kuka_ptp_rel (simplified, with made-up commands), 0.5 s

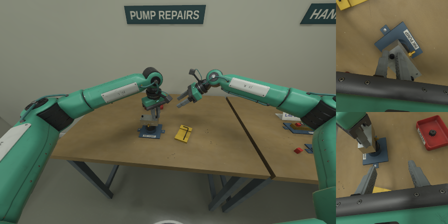R joints 95 48 -90 95 -56 53 -42, 653 -121 985, 14 74 -65, 98 -18 0, 64. L joints 90 18 -80 89 -90 100 -77, 597 11 939, 0 0 -100, -52 85 0, 15. Torso joints 520. Camera 142 -9 1323, 78 -7 -62, -9 -100 0

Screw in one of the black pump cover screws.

L: PTP_REL {A1 -0.09, A2 0.05, A3 0.15, A4 0.16, A5 -0.05, A6 0.01, A7 64.32}
